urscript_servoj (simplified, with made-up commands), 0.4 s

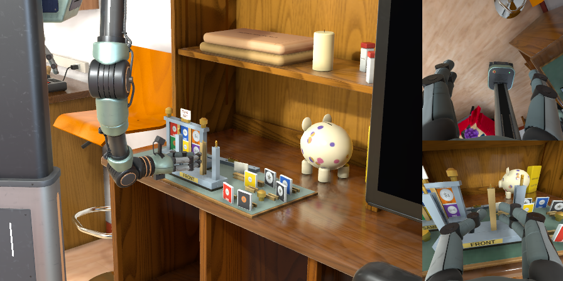R joints -24 -1 54 -125 -71 -115, 251 -408 99, 63 -78 -2, -78 -63 -1, 21, tips 0 -19 145, 12 19 146, -12 19 146. L joints 37 -9 68 -8 -106 93, 599 164 285, 0 0 -100, 0 -100 0, 126, tips 0 75 145, 12 -74 147, -12 -74 147. Torso joints 945. Base. Camera -1696 -587 741, 95 6 -29, 6 -100 0
right: servoj([-0.4156, -0.0241, 0.9507, -2.1860, -1.2447, -2.0005])
right: rq_move(213)
right: set_thumb([0.000, -0.019, 0.145])
right: set_index([0.012, 0.019, 0.146])
right: set_middle([-0.012, 0.019, 0.146])
left: servoj([0.6536, -0.1582, 1.1927, -0.1310, -1.8507, 1.6315])
left: rq_move(0)
left: set_thumb([0.000, 0.075, 0.145])
left: set_index([0.012, -0.074, 0.147])
left: set_middle([-0.012, -0.074, 0.147])
set_torso([0.945])
set_base([0.000, 0.000, 0.0000])

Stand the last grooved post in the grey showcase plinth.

right: servoj([-0.5844, -0.0903, 1.3929, -1.8800, -1.0860, -2.2646])
right: rq_move(201)
right: set_thumb([0.000, -0.022, 0.145])
right: set_index([0.012, 0.022, 0.146])
right: set_middle([-0.012, 0.022, 0.146])
left: servoj([0.6549, -0.1580, 1.1895, -0.1307, -1.8489, 1.6319])
set_base([0.000, 0.000, 0.0002])
